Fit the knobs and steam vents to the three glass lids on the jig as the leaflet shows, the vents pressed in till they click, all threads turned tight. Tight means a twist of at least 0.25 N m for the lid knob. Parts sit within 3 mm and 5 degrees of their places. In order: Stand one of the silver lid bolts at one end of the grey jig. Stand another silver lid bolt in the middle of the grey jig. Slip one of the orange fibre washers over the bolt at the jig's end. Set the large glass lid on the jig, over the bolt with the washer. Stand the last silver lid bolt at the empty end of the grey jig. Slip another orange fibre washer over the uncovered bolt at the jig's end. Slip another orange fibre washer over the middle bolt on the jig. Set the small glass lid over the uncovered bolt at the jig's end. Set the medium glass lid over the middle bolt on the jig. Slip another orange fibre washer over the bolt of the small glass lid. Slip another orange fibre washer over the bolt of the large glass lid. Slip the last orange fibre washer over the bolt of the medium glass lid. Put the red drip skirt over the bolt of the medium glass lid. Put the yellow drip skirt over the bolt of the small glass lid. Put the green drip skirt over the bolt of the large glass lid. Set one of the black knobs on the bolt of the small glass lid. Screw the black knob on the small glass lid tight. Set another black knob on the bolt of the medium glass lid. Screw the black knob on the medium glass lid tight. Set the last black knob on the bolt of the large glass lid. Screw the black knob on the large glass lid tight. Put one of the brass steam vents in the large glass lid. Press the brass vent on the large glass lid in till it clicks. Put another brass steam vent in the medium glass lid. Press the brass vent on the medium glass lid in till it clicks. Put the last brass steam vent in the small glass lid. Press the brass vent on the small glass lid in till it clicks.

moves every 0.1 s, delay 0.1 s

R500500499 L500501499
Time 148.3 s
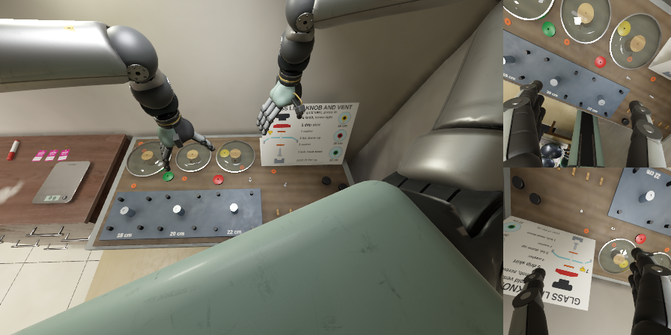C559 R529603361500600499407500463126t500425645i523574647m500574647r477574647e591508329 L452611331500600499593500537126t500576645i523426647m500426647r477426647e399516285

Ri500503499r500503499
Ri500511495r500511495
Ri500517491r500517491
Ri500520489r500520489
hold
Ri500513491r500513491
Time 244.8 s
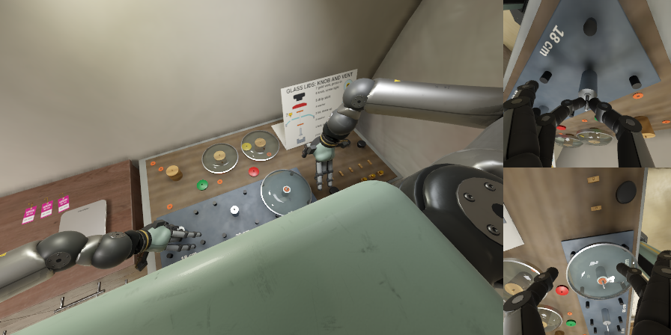C559 R562642339492600497529500404090t500446645i523601630m500553647r477603629e628550307 L435659282524591534412506547005t500512645i523421645m500489646r477419644e359563218

Li500483489r500485490
Li500485489r500486490
Li500488491r500490492
hold
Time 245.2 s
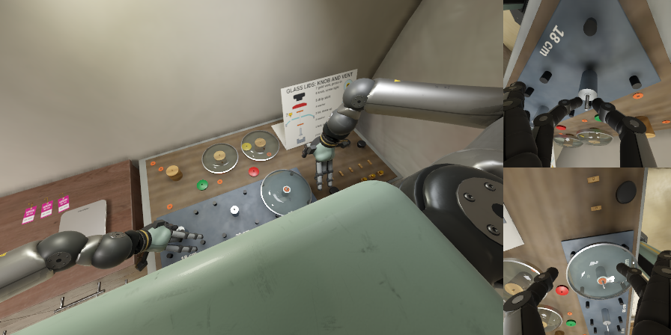C559 R562642339492600497529500404090t500446645i523601630m500553647r477603629e628550307 L435659282524591534412506547014t500517645i523406636m500485647r477405635e359563218

Li500496496r500497497
Li500498498r500496497
Lm500499500
Lt500508503m500491503
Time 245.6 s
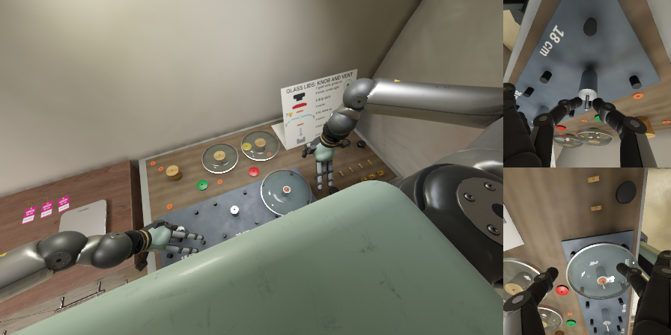C559 R562642339492600497529500404090t500446645i523601630m500553647r477603629e628550307 L435659282524591534412506547015t500517645i523399630m500485647r477401632e359563218

Lt500527506m500472505
Lt500544504m500454503
Lt500550498m500450497
Lm500464495
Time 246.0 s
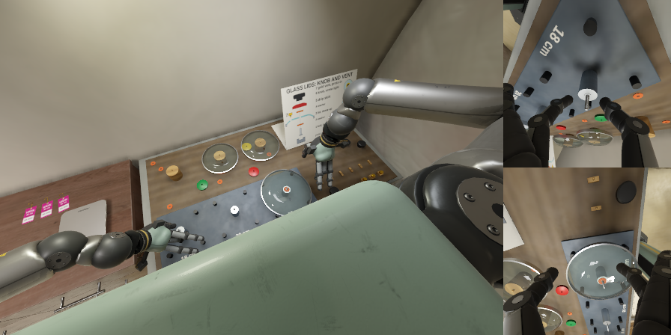C559 R562642339492600497529500404090t500446645i523601630m500553647r477603629e628550307 L435659282524591534412506547056t500536650i523398629m500462652r477397629e359563218

Lt500525494r500501501
hold
hold
L500495499t500501499m500501499
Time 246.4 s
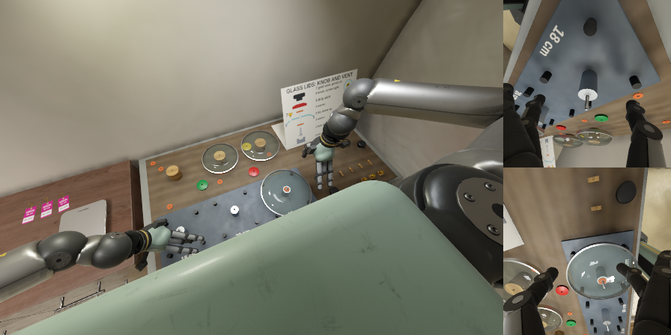C559 R562642339492600497529500404090t500446645i523601630m500553647r477603629e628550307 L435659282524591534412506547126t500573646i523398629m500427647r477397629e359563218

L500489499t500496499m500505499
L498484501499498501500t500492500m500508500e498489506
L495483506497494501500t500490500m500509500
L489493516493484503500t500489500m500510500
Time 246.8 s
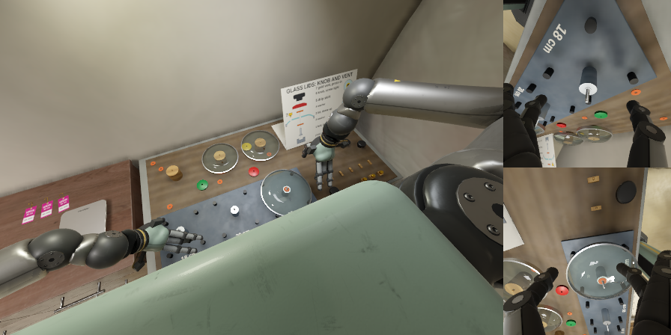C558 R562642339492600497529500404090t500446645i523601630m500553647r477603629e628550307 L434654282523591534411505546121t500570645i523398629m500432647r477398629e358561218

L483505525489473505500t500491500m500511500
L480510530488468504500t500493500m500511500
L480511530487467502500t500494500m500511500
L481511527486467501500t500494500m500511500
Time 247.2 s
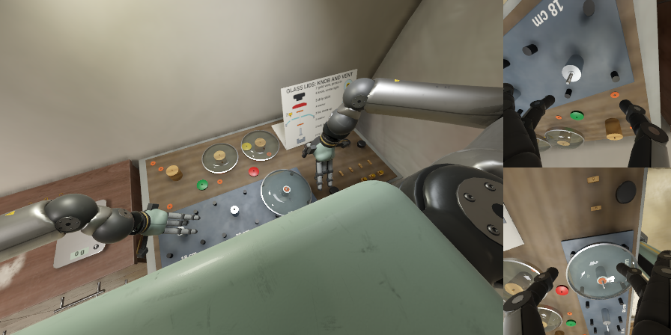C559 R562642339492600497529500404090t500446645i523601630m500553647r477603629e628550307 L428654291508596526401505512098t500560646i523398629m500444647r477398629e360560238

L482512524486468501500t500494499m500511497e516498544
L481518524489473500500t500493499m500511492e514501532
L481525525492479499500t500492499m500511488
L482530522493483499500t500491498m500511486
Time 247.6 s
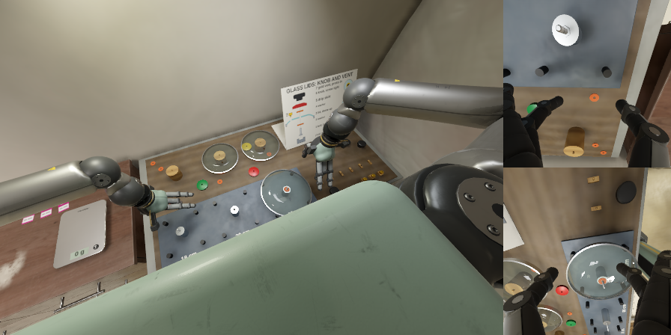C559 R561642339492600497529500404090t500446645i523601630m500553647r477603629e628550307 L419660303499600508406502466078t500553645i523398629m500458644r477398629e367560256

L486529518495487499500t500491495m500510490
L492522510498493499500t500491492m500510495
L497514502t500491490m500503499
L499507498t500490488m500504500
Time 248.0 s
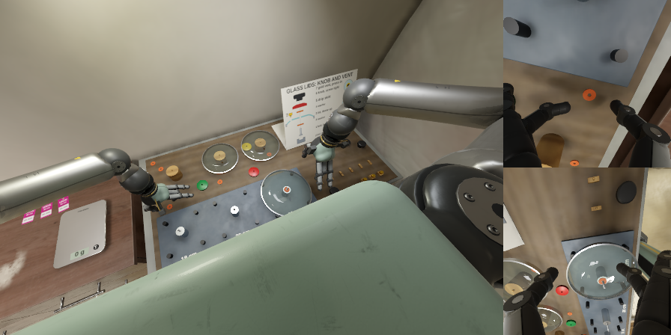C559 R562642339492600497529500404090t500446645i523601630m500553647r477603629e628550307 L414671311500600499414500449055t500543642i523398629m500471631r477398629e371566262

Lt500490491m500504500
Lt500491494
L500501499500500500500t500493498
Lt500499502
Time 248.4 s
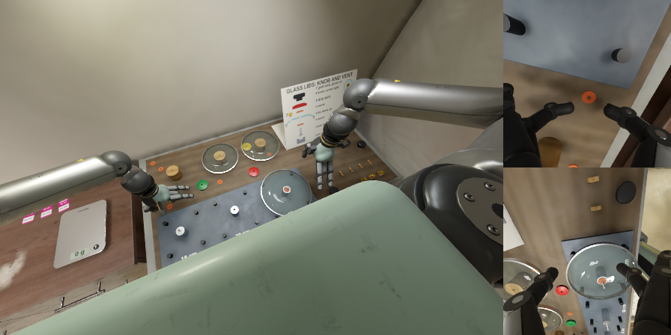C559 R562642339492600497529500404090t500446645i523601630m500553647r477603629e628550307 L413673311500600500414500449038t500531629i523398629m500476631r477398629e371566262

Lt500500501i500501502m500504499r500501501
Lt500497500i500499500m500500499r500500499
Lm500499500
L500501499r500499499
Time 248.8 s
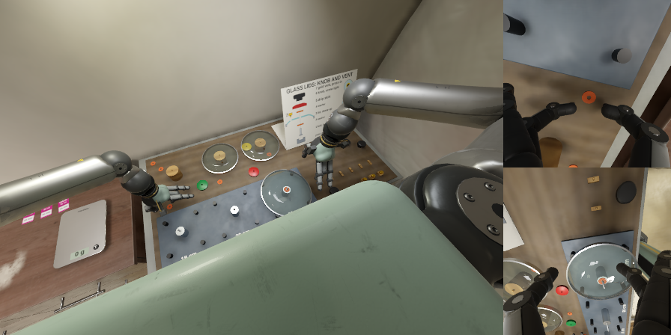C559 R562642339492600497529500404090t500446645i523601630m500553647r477603629e628550307 L413673311500600500414500449033t500529630i523398629m500478630r477398630e371566262

L500504499m500499501
L500508498
L500511497
L499512497
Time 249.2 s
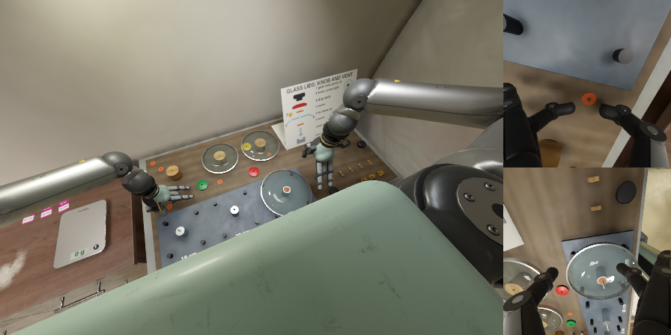C559 R562642339492600497529500404090t500446645i523601630m500553647r477603629e628550307 L413675311500600500414500449032t500526629i523398630m500476631r477397629e372567262

L499509498
L500506499
hold
L500502499
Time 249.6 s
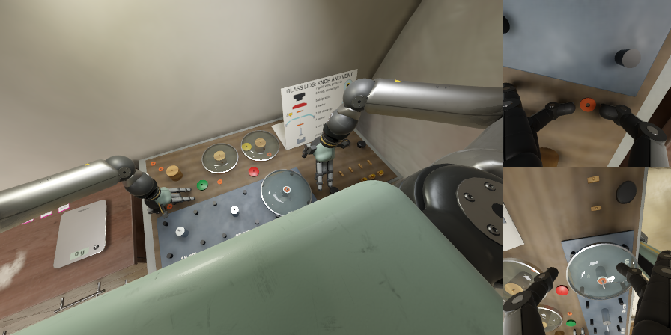C559 R562642339492600497529500404090t500446645i523601630m500553647r477603629e628550307 L413678310500600500414500449032t500526629i523398630m500476631r477397629e372569262

hold
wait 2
L500502499
hold
L500503499
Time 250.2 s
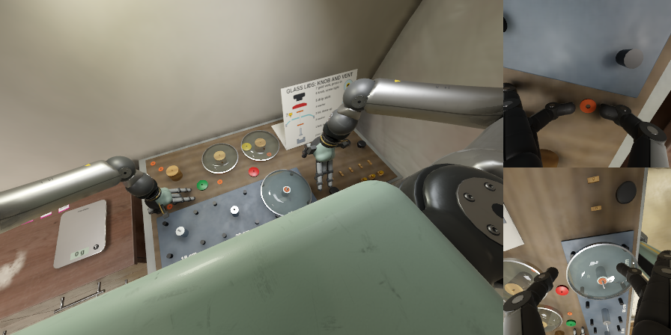C559 R562642339492600497529500404090t500446645i523601630m500553647r477603629e628550307 L413679310500600500414500449032t500526629i523398630m500476631r477397629e372570262

L500503499
hold
hold
Li500499499
Lt500496500m500504500
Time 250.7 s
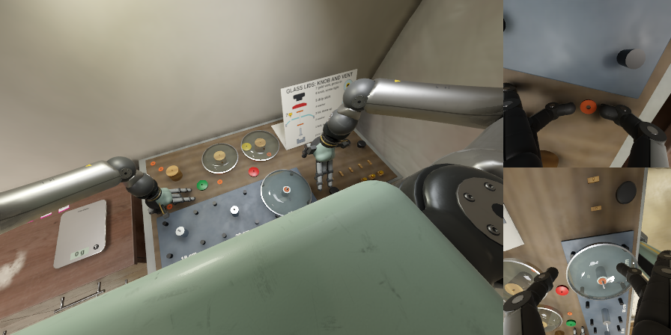C559 R562642339492600497529500404090t500446645i523601630m500553647r477603629e628550307 L413679310500600500414500449031t500526629i523398630m500477630r477397629e372570262

Lt500495500m500505500
hold
Lt500496500m500505500
Lm500504500
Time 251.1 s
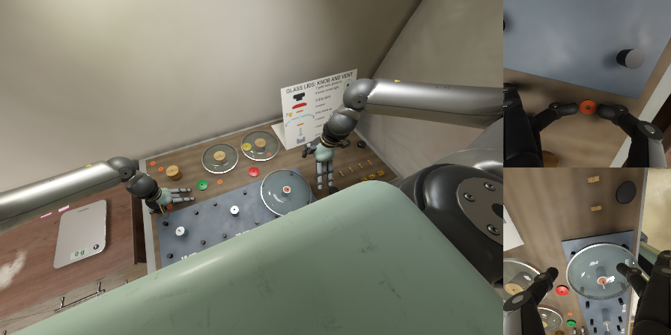C559 R562642339492600497529500404090t500446645i523601630m500553647r477603629e628550307 L413679310500600500414500449023t500522629i523398630m500481630r477397629e372570262

Lm500504500
Lt500497500m500504500
L500502499t500496500m500504500
Lt500496500m500504500
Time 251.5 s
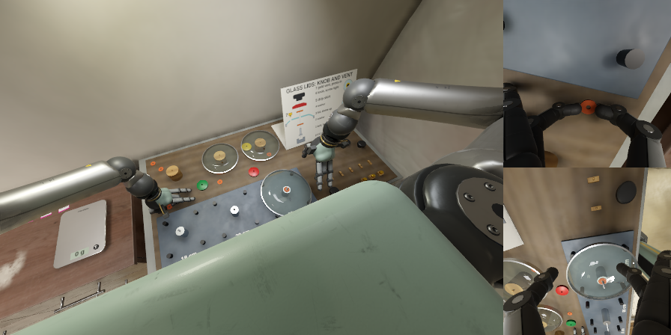C559 R562642339492600497529500404090t500446645i523601630m500553647r477603629e628550307 L413679310500600500414500449016t500520629i523398630m500485630r477397629e372570262

Lt500500499m500501499
Lt500498498i500501500m500505497r500503503
Lt500496498i500504503m500508496r500506505
Lt500496498i500507506
Lt500495498i500508507r500506505
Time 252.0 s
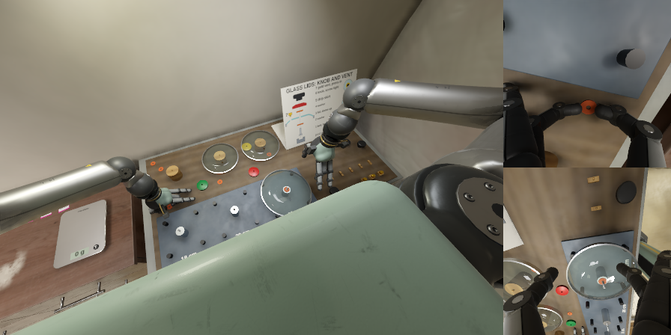C559 R562642339492600497529500404090t500446645i523601630m500553647r477603629e628550307 L413679310500600500414500449016t500519629i523400631m500486630r477399630e372570262

Lt500494497i500508506m500508496r500506505
Li500508506r500506505
Lr500506505
hold
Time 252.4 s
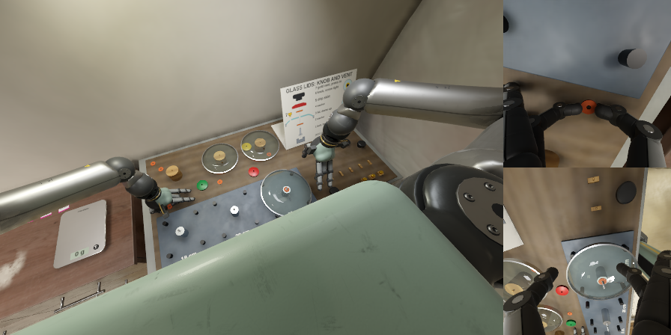C559 R562642339492600497529500404090t500446645i523601630m500553647r477603629e628550307 L413679310501600500414501449016t500520629i523403634m500486630r477402634e372570261

Lr500508506
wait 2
L498501497
L498498497
L500493496i500507505r500506504
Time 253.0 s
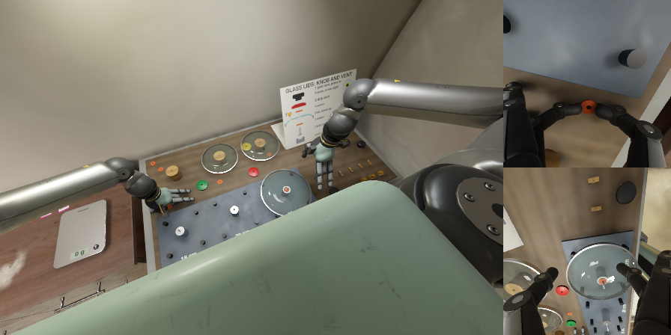C559 R561642339492600497529500404090t500446645i523601630m500553647r477603629e628550307 L413679310502600501414502449016t500520629i523405636m500486630r477405636e372570261

L503486495
L509476489
L516467481r500502501e493481496
L522467474r500503502
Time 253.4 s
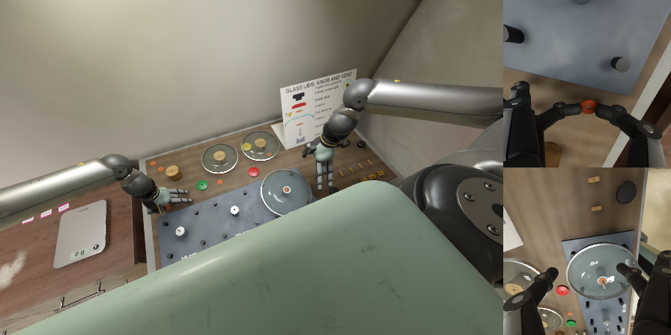C559 R562642339492600497529500404090t500446645i523601630m500553647r477603629e628550307 L415672308500600500414500449016t500520629i523411640m500486630r477412640e371567260

L525471470e496486498
L526476468r500503502e499481504
L526480468e502474511
L526482469r500500499e504480512
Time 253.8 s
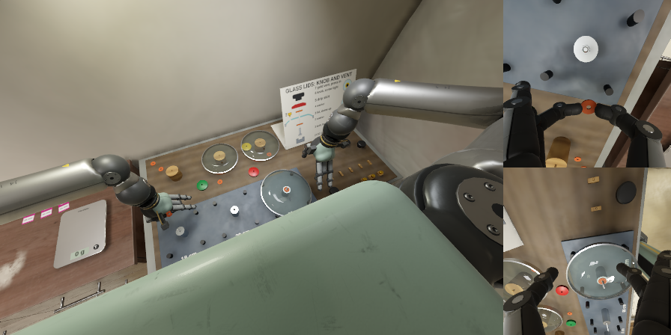C559 R562642339492600497529500404090t500446645i523601630m500553647r477603629e628550307 L425659295500600500414500449016t500520629i523412641m500486630r477414642e369559259

L524485472e504487511
L516494481r500500499e505489511
L506504491r500504502e504493508
L501507498r500507503e502497504
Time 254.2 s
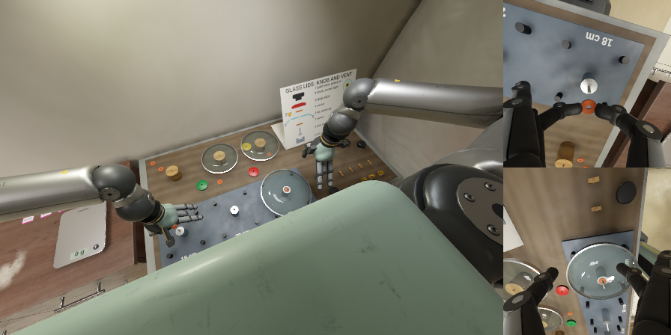C559 R561642339492600497529500404090t500446645i523601630m500553647r477603629e628550307 L434653284499600500414500449016t500520629i523412641m500486630r477415642e371552265

hold
hold
L500502499
hold
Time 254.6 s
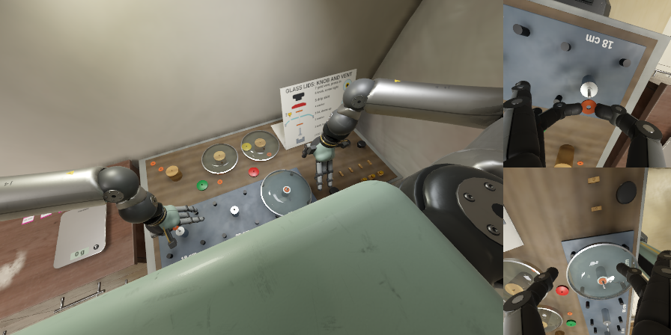C559 R562642339492600497529500404090t500446645i523601630m500553647r477603629e628550307 L435654284500600500414500449016t500520629i523412641m500486630r477422644e372552265

hold
L501502497
L502503495
L503505494
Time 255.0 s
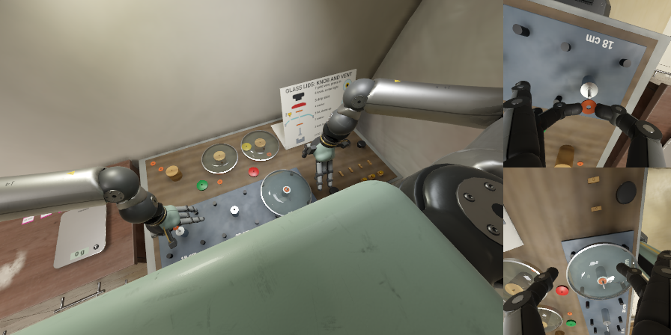C559 R562642339492600497529500404090t500446645i523601630m500553647r477603629e628550307 L435655283500600500414500449016t500520629i523412641m500486630r477422645e372552266

L503506493
L502506495
L500505498
L499504500
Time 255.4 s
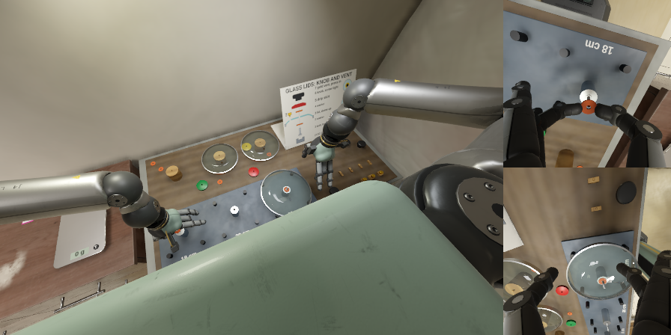C559 R562642339492600497529500404090t500446645i523601630m500553647r477603629e628550307 L436657281500600500414500449016t500520629i523412641m500486630r477422645e372554266

L499504500
L499504500
hold
L500503499
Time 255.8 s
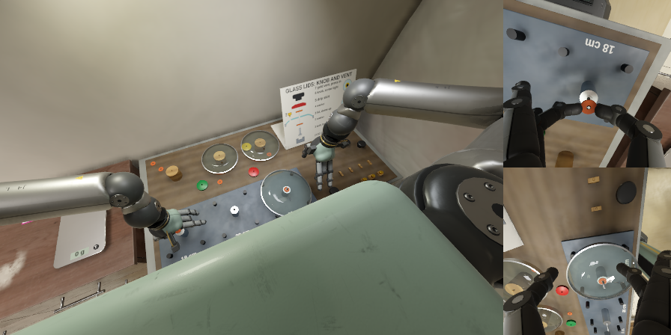C559 R562642339492600497529500404090t500446645i523601630m500553647r477603629e628550307 L436658282500600500414500449016t500520629i523412641m500486630r477422645e372555266

hold
hold
L500501499
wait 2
L500504499
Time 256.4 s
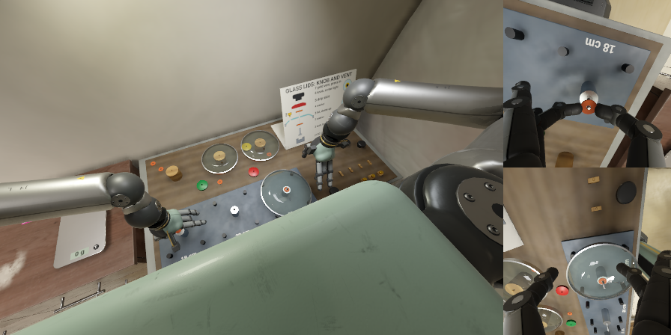C559 R562642339492600497529500404090t500446645i523601630m500553647r477603629e628550307 L436659282500600500414500449016t500520629i523412641m500486630r477422645e372555266

L500507498
L500509498
L499510499
L499510500
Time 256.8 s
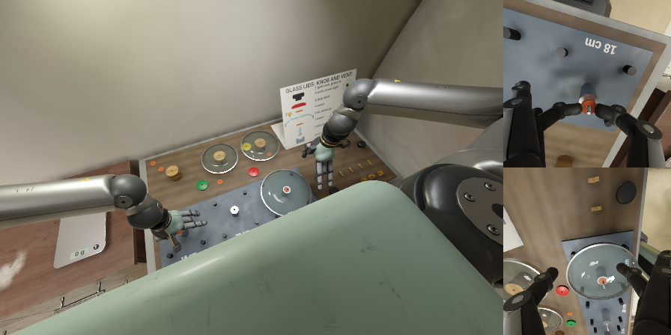C559 R562642339492600497529500404090t500446645i523601630m500553647r477603629e628550307 L436661282500600500414500449016t500520629i523412641m500486630r477422645e372557266

L500508499
hold
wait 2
Lt500497498m500504498
Lt500500499m500501500
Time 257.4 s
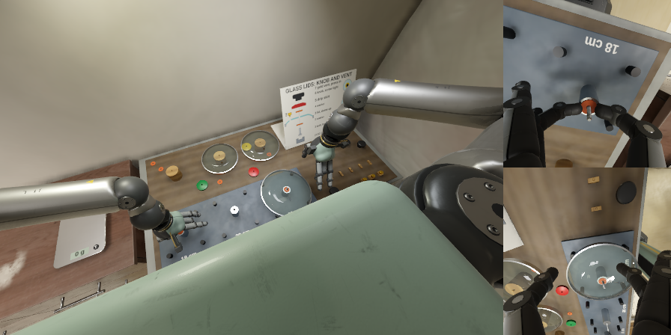C559 R562642339492600497529500404090t500446645i523601630m500553647r477603629e628550307 L436664282500600500414500449016t500520629i523412641m500486630r477422645e373559266

Lt500501500m500499500
hold
Lt500502500m500498500
Lt500504500i500494496m500494500r500490495
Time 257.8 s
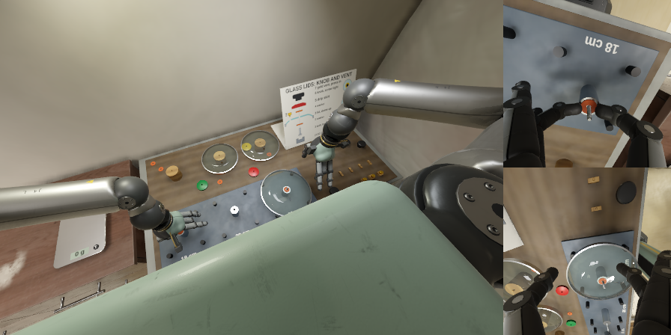C559 R562642339492600497529500404090t500446645i523601630m500553647r477603629e628550307 L436664282500600500414500449017t500520629i523412641m500485630r477422645e373559266

Li500490493m500493500r500483491
Lt500502500i500490492r500485492
Li500492493r500487491
Li500493494r500490492
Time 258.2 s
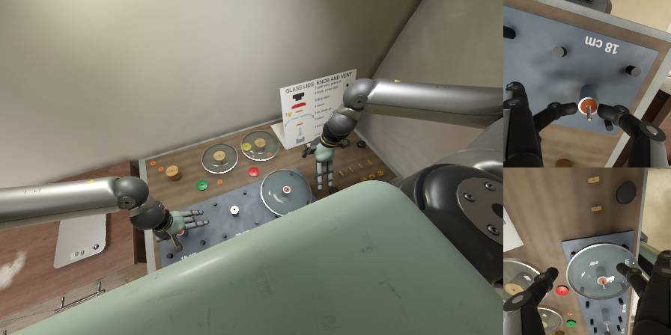C559 R562642339492600497529500404090t500446645i523601630m500553647r477603629e628550307 L436664282500600500414500449026t500523629i523405635m500479630r477407637e373559266

Li500492493
Li500493494
Li500496496r500497498
Li500497497
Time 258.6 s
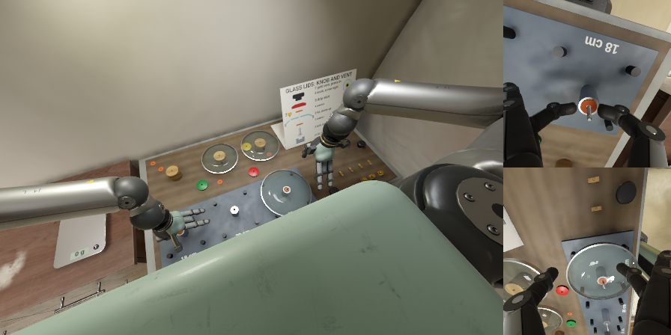C559 R562642339492600497529500404090t500446645i523601630m500553647r477603629e628550307 L436664282500600500414500449027t500523629i523400631m500478630r477399630e373559266

hold
R503501511 L500498499t500502500i500496496m500498500
R507501533 L500493499i500496496
R507500537 L499487500
R504500520 L498482501e498483500
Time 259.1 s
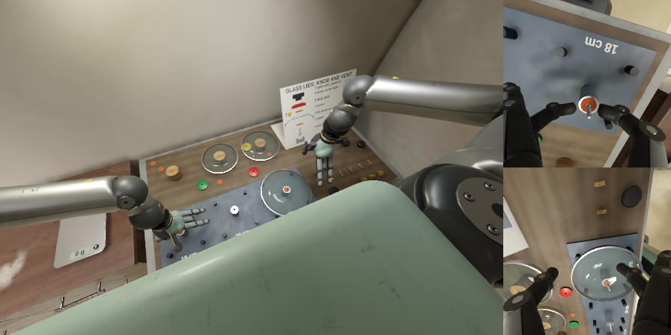C558 R563643346492600497529500404090t500446645i523601630m500553647r477603629e627550309 L436662282500600500414500449029t500524629i523400632m500477630r477397629e372558266

L493481510
L485484524
L477490536
L473496542
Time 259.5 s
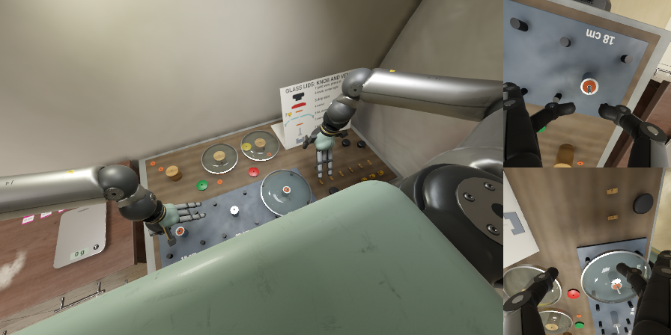C559 R564642351492600497529500404090t500446645i523601630m500553647r477603629e626549311 L432654287500600500414500449031t500525629i523400632m500476630r477397629e371551265

L473501544e501492502
L473502543
L473502543
L474502542
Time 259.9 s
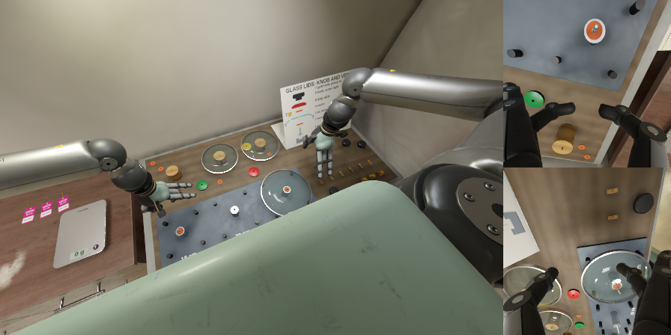C559 R564642350492600497529500404090t500446645i523601630m500553647r477603629e626549311 L421653307500600499414500449031t500525629i523400632m500476630r477397629e371548265

L473503543
L473503543501500500500e512499516
L473502543e513498520
L474502543e518500521
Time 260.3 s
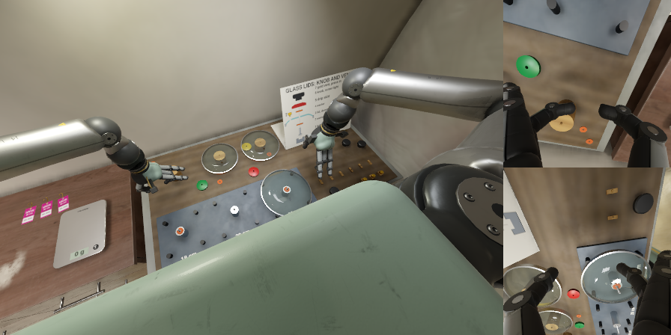C559 R564642350492600497529500404090t500446645i523601630m500553647r477603629e626549311 L410654326500600499414500449031t500525629i523400632m500476630r477397629e376548271

L474504542e521503524
L474507542
L476514538
L480524531
